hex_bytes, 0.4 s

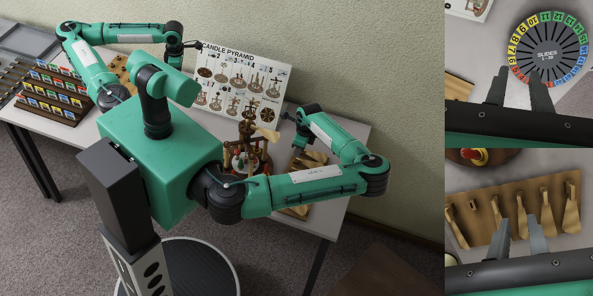R 279 1321 1074, -7 100 3, 42 0 91, 23. L -185 1197 1361, 0 100 0, -4 0 -100, 28. Base. Camera 1473, -1 77 64, 100 1 0

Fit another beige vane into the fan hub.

7D17FBABB800800800CAF800800800800800800BE4800800800
